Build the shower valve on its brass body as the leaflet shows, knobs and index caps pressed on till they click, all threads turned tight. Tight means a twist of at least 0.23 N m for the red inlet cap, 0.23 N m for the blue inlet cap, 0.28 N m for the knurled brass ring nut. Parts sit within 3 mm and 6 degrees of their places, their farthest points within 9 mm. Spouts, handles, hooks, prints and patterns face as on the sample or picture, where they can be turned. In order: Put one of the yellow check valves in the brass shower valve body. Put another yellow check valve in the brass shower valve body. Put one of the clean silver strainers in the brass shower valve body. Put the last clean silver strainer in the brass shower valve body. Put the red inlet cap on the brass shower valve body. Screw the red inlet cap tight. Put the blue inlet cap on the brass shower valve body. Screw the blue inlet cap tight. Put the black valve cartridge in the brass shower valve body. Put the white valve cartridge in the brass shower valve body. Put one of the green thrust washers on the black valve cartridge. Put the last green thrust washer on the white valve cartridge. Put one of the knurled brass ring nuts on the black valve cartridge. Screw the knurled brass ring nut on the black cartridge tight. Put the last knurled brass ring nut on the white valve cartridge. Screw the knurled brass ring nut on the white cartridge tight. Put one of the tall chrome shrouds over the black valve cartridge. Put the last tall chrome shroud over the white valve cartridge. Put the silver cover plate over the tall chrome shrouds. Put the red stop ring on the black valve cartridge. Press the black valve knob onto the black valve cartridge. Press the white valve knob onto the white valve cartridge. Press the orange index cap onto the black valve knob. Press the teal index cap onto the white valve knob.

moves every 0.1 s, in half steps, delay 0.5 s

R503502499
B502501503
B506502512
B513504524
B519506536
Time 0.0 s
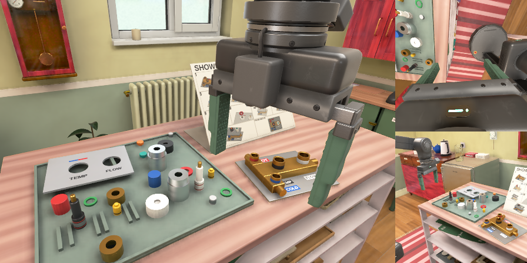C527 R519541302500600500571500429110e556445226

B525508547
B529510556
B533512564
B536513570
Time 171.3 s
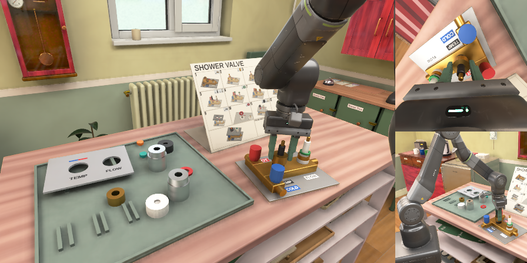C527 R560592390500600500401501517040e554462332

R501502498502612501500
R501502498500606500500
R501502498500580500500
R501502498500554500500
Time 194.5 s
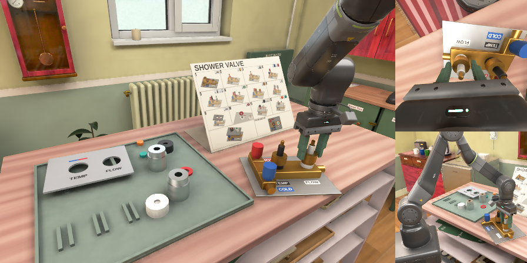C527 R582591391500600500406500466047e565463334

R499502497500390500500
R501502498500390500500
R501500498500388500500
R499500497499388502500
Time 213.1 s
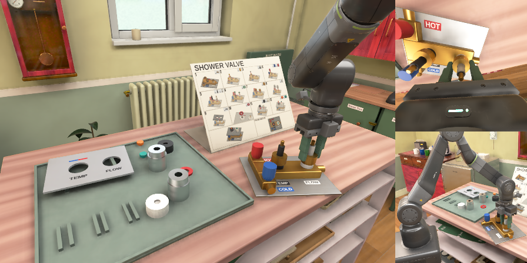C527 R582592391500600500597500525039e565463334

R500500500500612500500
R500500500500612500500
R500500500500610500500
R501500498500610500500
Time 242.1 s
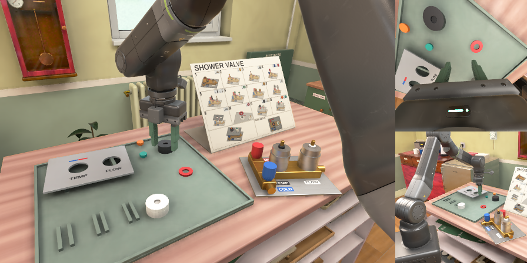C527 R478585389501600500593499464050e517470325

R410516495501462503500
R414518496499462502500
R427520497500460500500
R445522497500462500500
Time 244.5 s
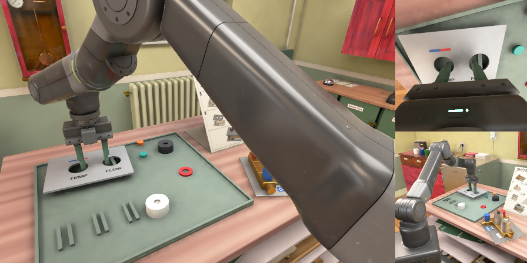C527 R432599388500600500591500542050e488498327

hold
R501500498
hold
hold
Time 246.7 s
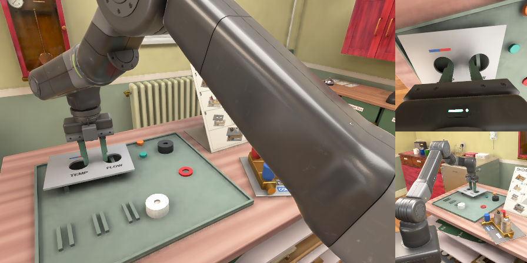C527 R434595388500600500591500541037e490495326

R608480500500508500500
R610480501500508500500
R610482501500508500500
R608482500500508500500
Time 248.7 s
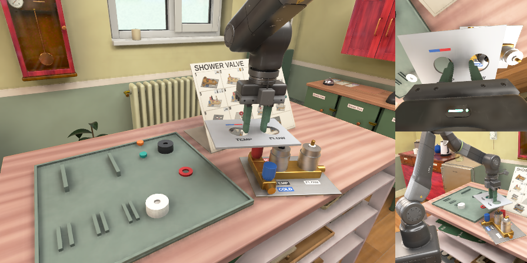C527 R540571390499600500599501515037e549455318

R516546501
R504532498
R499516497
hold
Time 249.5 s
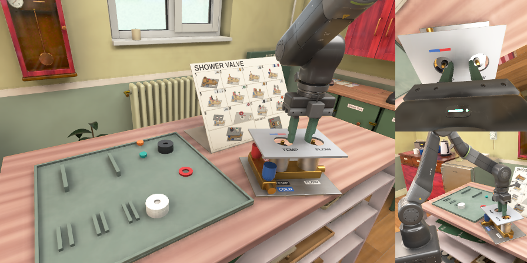C527 R571579390500600500600500507037e560457324

hold
hold
R498504499
R497508498
R498512496
R499510497
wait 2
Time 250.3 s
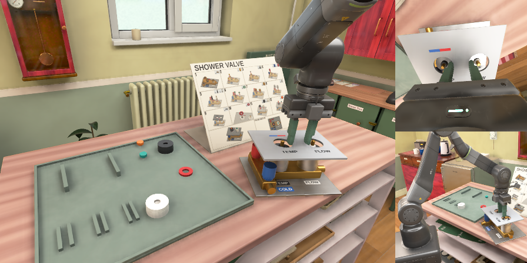C527 R571580391500600500600500507037e560457325

R501500498
hold
R501502498500500500510
R499502497500500500508
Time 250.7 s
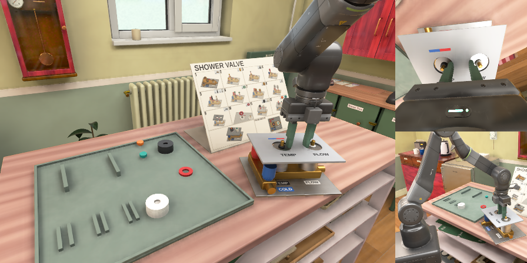C527 R571583391500600500600500507037e560458326

hold
hold
hold
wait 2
R501492498
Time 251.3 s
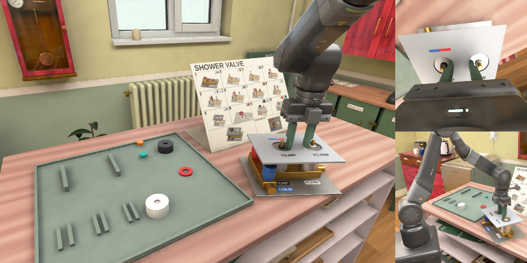C527 R571583390500600500600500507037e560458327

R501486498500500500469
R499488497
hold
hold
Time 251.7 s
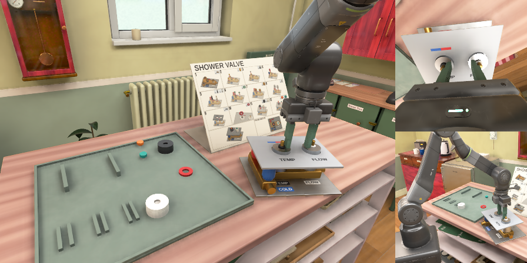C527 R571583390500600500600500507045e560458327

R500502500
R501510498
R501520498
R499526497
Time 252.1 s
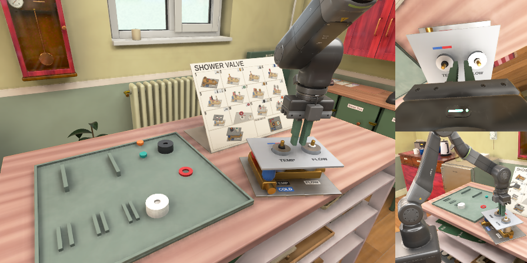C527 R571581390500600500600500507014e560457325

R499524497
R501520498
R501514498
R499510497
hold
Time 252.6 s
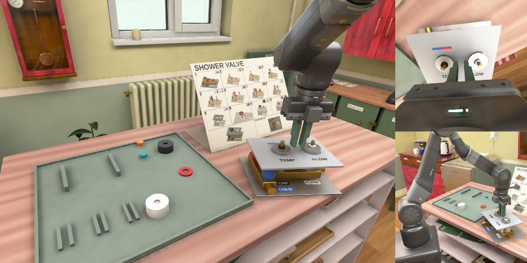C527 R571582390500600500600500507014e560458327

hold
R499486497
R497460498
R489434498
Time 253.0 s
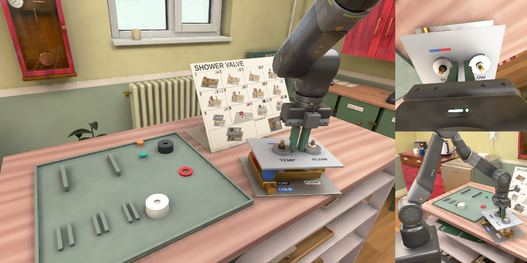C527 R571586391500600500600500507014e560460329

R476428496500500500539
R442452497
R410486495
R395514495
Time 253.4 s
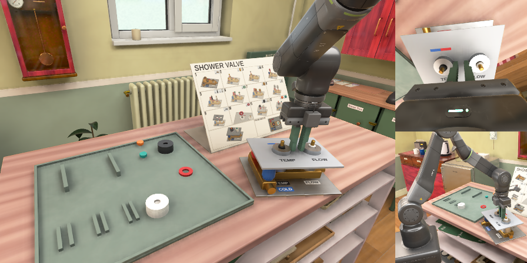C527 R571584391500600500600500507014e560459328

R393526494
R395532495
R397534496502502501500
R398536494
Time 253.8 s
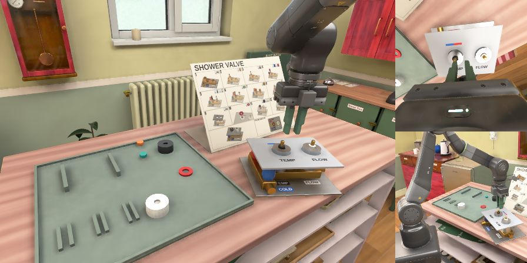C527 R562572390500600500600500507028e558455320

R398534494
R398534494
R398536494
R401540494
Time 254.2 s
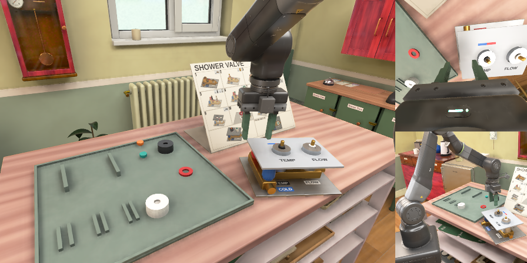C527 R542576390501600500600499507053e548456321

R405544494
R424548495499502502500
R445548497
R471540497
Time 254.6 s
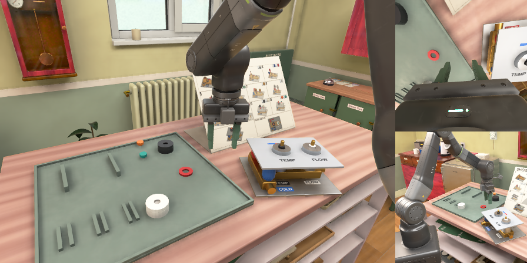C527 R517585389501600500600499506053e536461324

R487532498
R497516498
R499506497
hold
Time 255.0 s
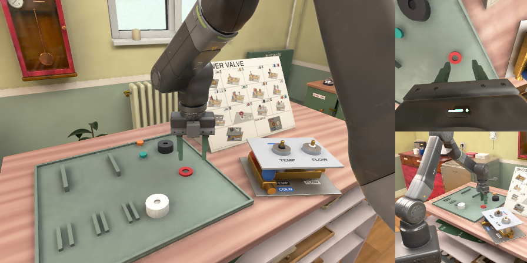C527 R498594388501600500600499505053e523469328

hold
hold
hold
R504500498
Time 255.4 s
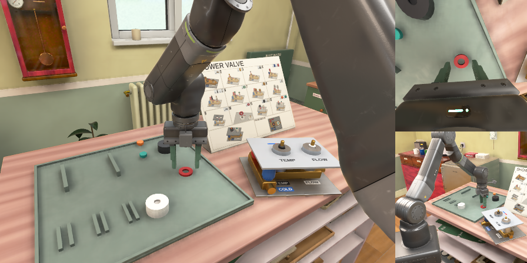C527 R495600388500600499600500505053e519473331

hold
hold
R503500499
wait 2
R501512498
R501522498
R501524498
R502518497
hold
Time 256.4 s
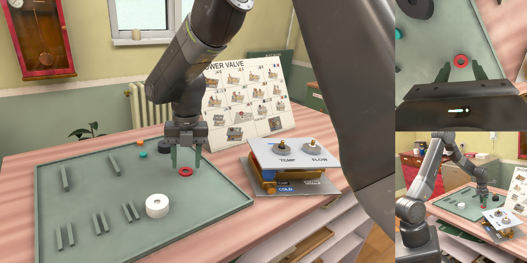C527 R495600388500600500600500505053e519473331

hold
hold
R501500498502500501460
R501502498502500501460
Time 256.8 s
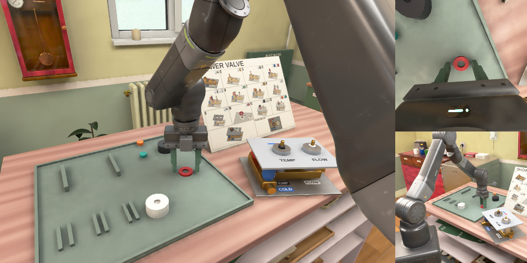C527 R495603388500600500600500505053e518475332

R501502498500500500460
R503500499500500500460
hold
hold
hold
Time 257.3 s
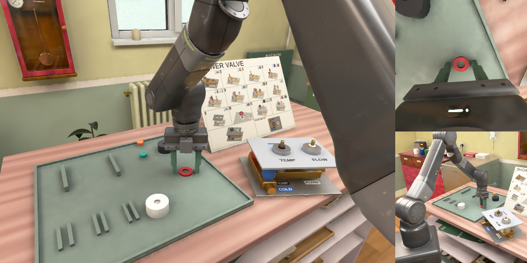C527 R495604388500600500600500505053e518475333

hold
hold
hold
R507482497
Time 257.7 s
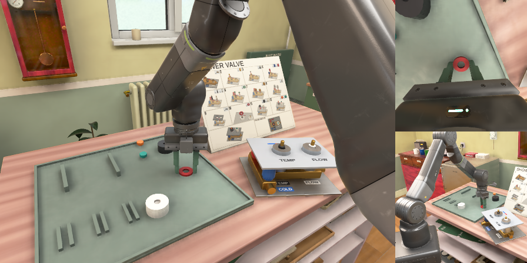C527 R495604388500600500600500505039e518475333

R516460498
R537450498
R559450501
R577450501
R587452500
R592456499
R594460500
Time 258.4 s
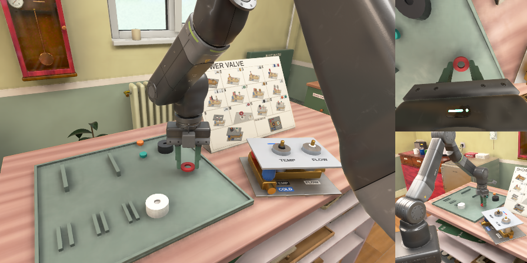C527 R497598388500600500600500505039e520472331

R594460500
R593460502
R594460500
R594460500
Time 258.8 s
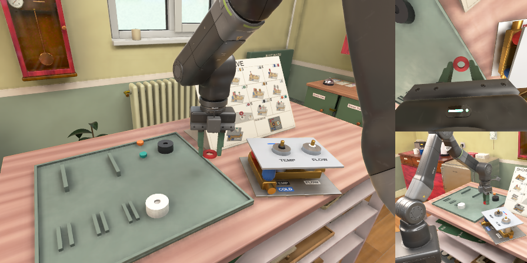C527 R514588388499600500600501505039e531464327

R594464500
R593472502
R582490499
R565508500
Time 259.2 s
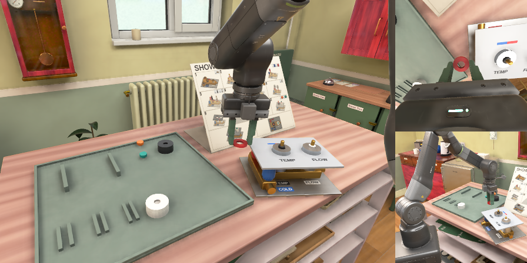C527 R534579389499600500600501505039e543458322

R537520498
R514524500
R503518499
hold
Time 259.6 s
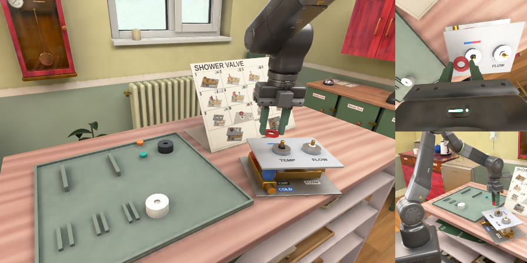C527 R554572389499600500600501505039e553454318

R499500497
hold
hold
hold
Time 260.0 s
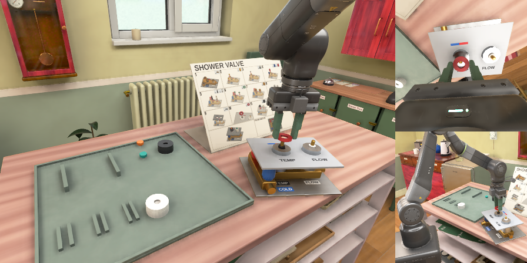C527 R561576389500600500600500505039e556455321

hold
R498502499
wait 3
R501514498
R501528498
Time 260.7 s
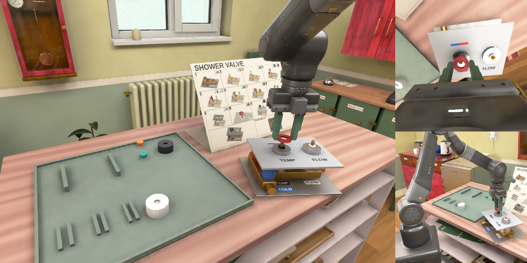C527 R560576389500600500600500505039e556455321

R501530498
R501524498
R501518496
R501514496
R501512498
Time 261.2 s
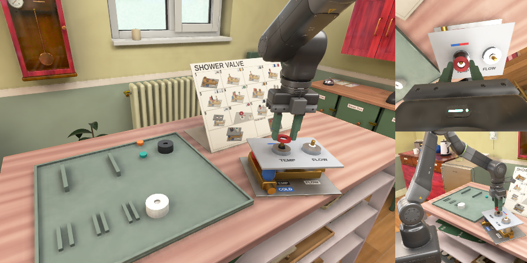C527 R560577390500600500600500505039e556456322

R501512498
R501514498
R501516498
hold
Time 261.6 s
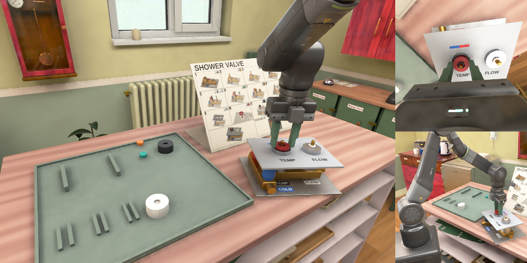C527 R560582390500600500600500505039e555458325

hold
R501508498
R501502498498500499510
R501500498
R501500498500500500500
hold
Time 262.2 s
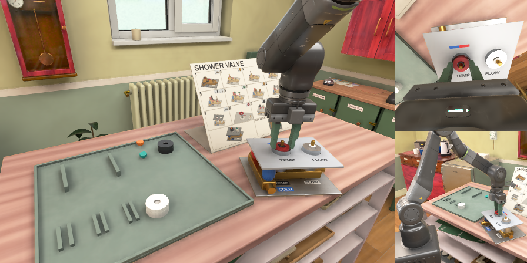C527 R560582390500600501600500505039e555458326

hold
hold
R499498497
R499478497
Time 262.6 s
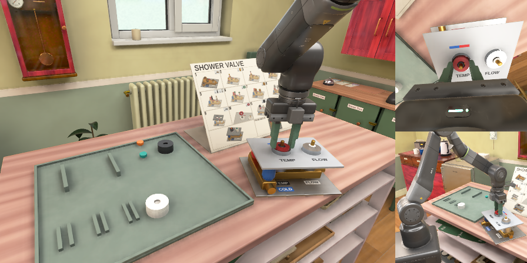C527 R560582390500600500600500505039e555458325

R496458499
R467456509
R435470522500500500515
R411490529
R399508533
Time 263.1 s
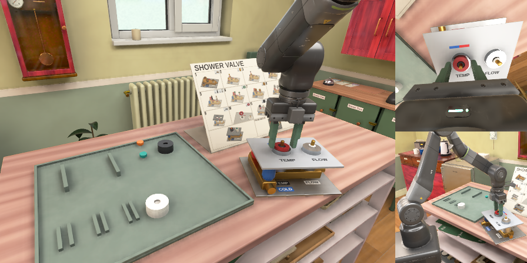C527 R560582390500600500600500505049e555458325

R393518534
R395520536
R396520534
R397522532
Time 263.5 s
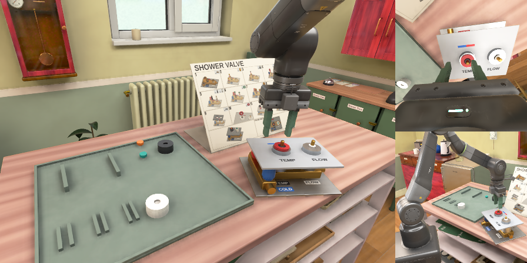C527 R553574392500600500600500505049e553456321

R396522534502498501500
R397520535
R397520535
R397522535
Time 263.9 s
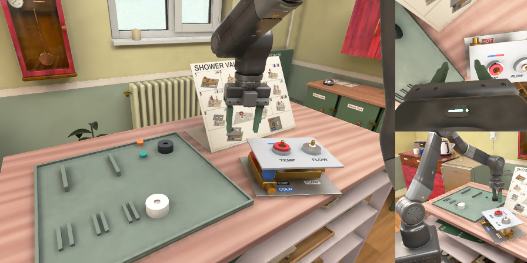C527 R531576400500600500600500505064e542461328

R399528533
R402532531
R420538526499498502500
R441540521
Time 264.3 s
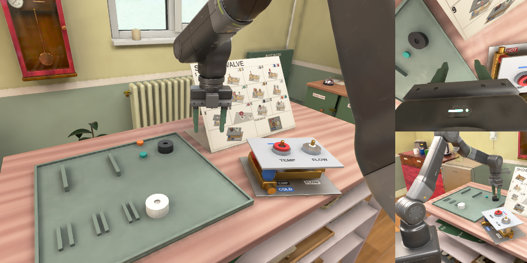C527 R508581408501600500600499506064e530470334

R466538511
R485530504502500501500
R496516499
hold
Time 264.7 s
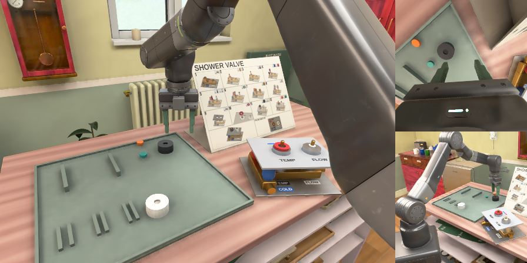C527 R489586414501600500600499506064e517482341

R502500497
hold
R503504499
R503520499
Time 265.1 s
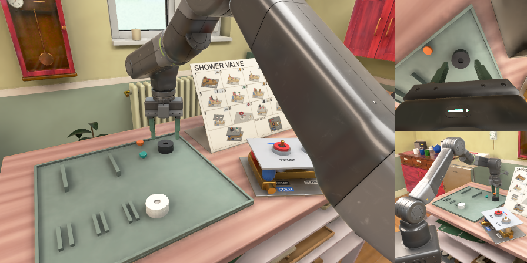C527 R477594418500600499600500507064e511492345

R504538498
R502536497
R501522498
R501510498
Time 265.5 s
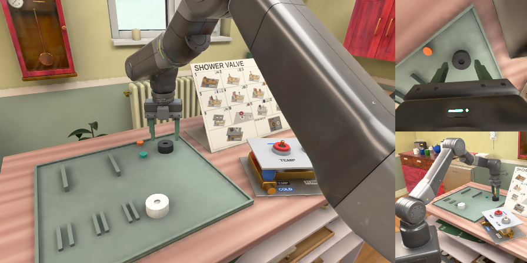C527 R477595418500600500600500507064e511492345

hold
hold
R502500497500500500460
R501500498500500500460
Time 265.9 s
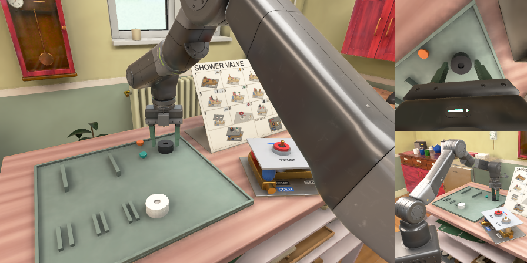C527 R477600418500600500600500507064e510495346

R501500498502500501460
hold
R502498497500500500460
R501498498500500500490
R501500498500500500490
R501500498500500500490
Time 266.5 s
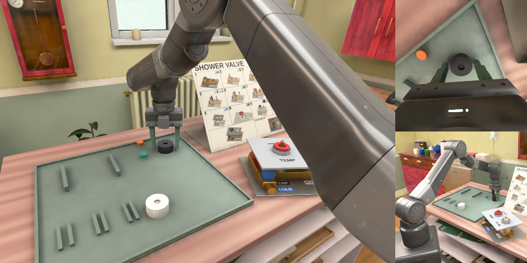C527 R477602418500600500600500507064e510495346

hold
hold
hold
hold
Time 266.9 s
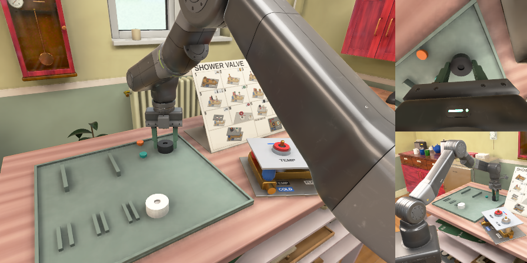C527 R477602418500600500600500507051e510495346

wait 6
R504500498
hold
hold
hold
R509478497
R520456492
R544446484
R570452474
R589456468
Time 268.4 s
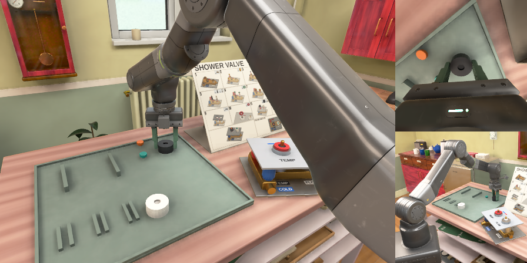C527 R477602418500600500600500507051e510495346

R597458466
R601462464
R604464463
R604464463500502500500
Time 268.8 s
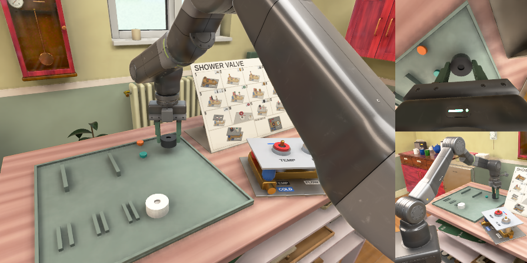C527 R482595417500600500600500507051e514488344

R604464463
R602466462
R601466464
R603464465
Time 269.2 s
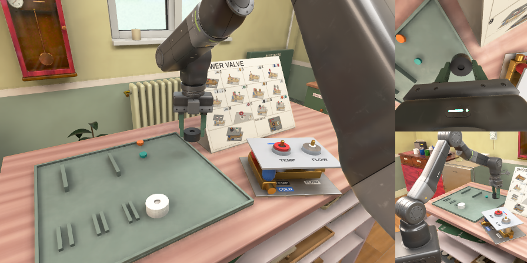C527 R499587411500600500600500507051e526475337

R604466463
R604470463
R601476464498502499500
R589494468
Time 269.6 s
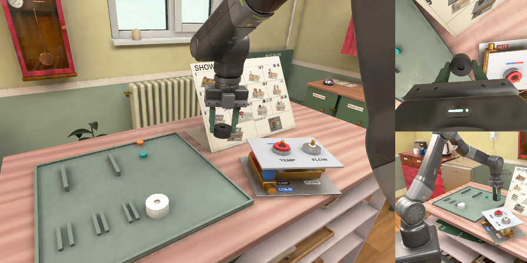C527 R523578402499600500600501506051e538464330

R567510475
R539524485
R516526494501500498500
R504518498
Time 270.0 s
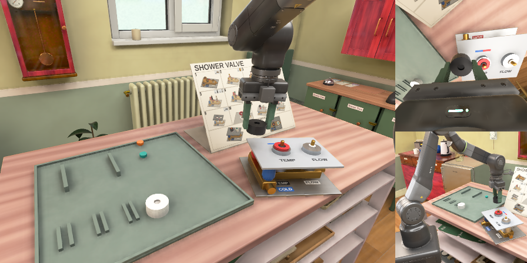C527 R543572396499600500600501506051e550456321

R501508498
hold
hold
hold
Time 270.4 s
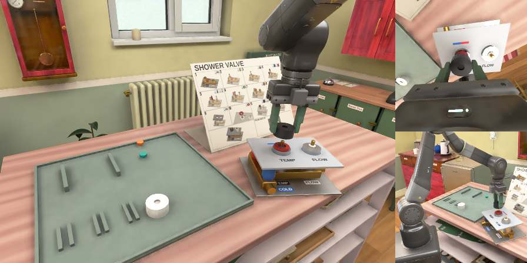C527 R560572390499600500600501505051e556454319

hold
hold
R499502497
hold
